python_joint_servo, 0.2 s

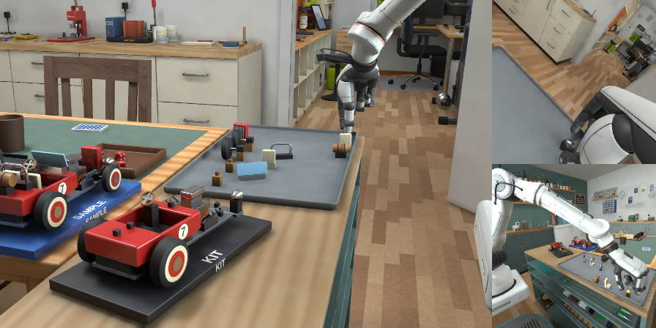R joints 46 25 100 -46 31 50, 496 -513 794, 0 0 -100, 29 -96 0, 21, tips 21 36 177, 21 97 179, 9 61 105, -14 57 94, -30 56 84. Torso joints 363. Base. Camera 304 948 1137, 30 -91 -30, -95 -31 1
arm.servo_j([0.804, 0.434, 1.744, -0.801, 0.536, 0.866])
arm.gripper.move(0.021)
arm.move_thumb(0.021, 0.036, 0.177)
arm.move_index(0.021, 0.097, 0.179)
arm.move_middle(0.009, 0.061, 0.105)
arm.move_ring(-0.014, 0.057, 0.094)
arm.move_little(-0.030, 0.056, 0.084)
torso.move(0.363)
base.move(0.000, 0.000, 0.000)

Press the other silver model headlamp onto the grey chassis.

arm.servo_j([0.804, 0.449, 1.754, -0.831, 0.512, 0.912])
arm.move_index(0.021, 0.096, 0.178)
arm.move_ring(-0.014, 0.057, 0.093)
